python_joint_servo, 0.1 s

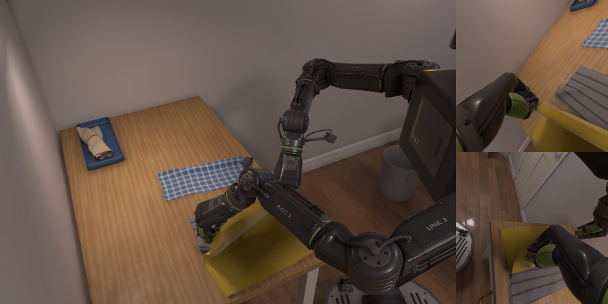R joints 76 40 -87 112 80 -53 -6, 415 -38 899, 1 -3 -100, 24 97 -2, 0, tips 14 39 125, 19 52 126, 4 51 126, -13 47 122, -28 50 110. L joints 74 24 -77 78 43 -67 55, 643 92 913, 6 -2 -100, -100 4 -6, 0, tips 15 -40 123, 20 -48 125, 5 -43 123, -12 -47 122, -28 -49 109. Torso joints 411. Base. Camera 572 751 1672, 2 -80 -60, -100 0 -4
right.servo_j([1.327, 0.701, -1.512, 1.951, 1.405, -0.925, -0.103])
right.gripper.move(0.000)
right.move_thumb(0.014, 0.039, 0.125)
right.move_index(0.019, 0.052, 0.126)
right.move_middle(0.004, 0.051, 0.126)
right.move_ring(-0.013, 0.047, 0.122)
right.move_little(-0.028, 0.050, 0.110)
left.servo_j([1.293, 0.423, -1.336, 1.357, 0.747, -1.171, 0.966])
left.gripper.move(0.000)
left.move_thumb(0.015, -0.040, 0.123)
left.move_index(0.020, -0.048, 0.125)
left.move_middle(0.005, -0.043, 0.123)
left.move_ring(-0.012, -0.047, 0.122)
left.move_little(-0.028, -0.049, 0.109)
torso.move(0.411)
base.move(0.000, 0.000, 0.000)

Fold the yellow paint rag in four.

right.servo_j([1.349, 0.663, -1.559, 1.962, 1.343, -0.926, -0.021])
right.move_thumb(0.017, 0.060, 0.117)
right.move_index(0.020, 0.039, 0.121)
right.move_middle(0.005, 0.046, 0.123)
right.move_ring(-0.013, 0.047, 0.121)
left.servo_j([1.270, 0.457, -1.322, 1.382, 0.754, -1.178, 1.001])
left.move_thumb(0.016, -0.050, 0.118)
left.move_index(0.020, -0.039, 0.122)
left.move_middle(0.005, -0.042, 0.123)
torso.move(0.409)
